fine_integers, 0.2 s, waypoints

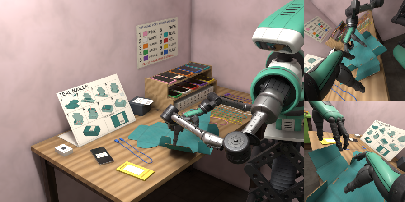R 446 94 81, 7 40 -92, 91 35 22, 96, tips 15 -11 123, 23 105 124, 6 104 125, -10 40 66, -22 39 60. L 445 225 123, 8 -16 -98, -13 98 -17, 96, tips 15 12 123, 23 -102 125, 6 -107 125, -10 -40 66, -21 -39 60. Base. Camera -96 1638 921, 40 -84 -38, -91 -42 -2
44629,9388,8081,-16034,-24414,-5608,9600,1518,-1145,12327,2338,10484,12439,593,10436,12545,-1015,4048,6610,-2167,3928,5978,44459,22462,12347,-2132,30549,-2567,9600,1508,1237,12295,2307,-10221,12545,619,-10650,12546,-978,-4024,6645,-2085,-3904,5986,0,0,0

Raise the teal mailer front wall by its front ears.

44505,9091,8158,-15897,-24596,-5562,9600,1526,-956,12374,2387,10126,12452,630,10326,12539,-1020,3998,6537,-2145,3936,5980,44096,22387,12474,-2105,30452,-2392,9600,1512,990,12345,2373,-10237,12482,618,-10397,12549,-1043,-4015,6592,-2118,-3978,5944,-7,6,0
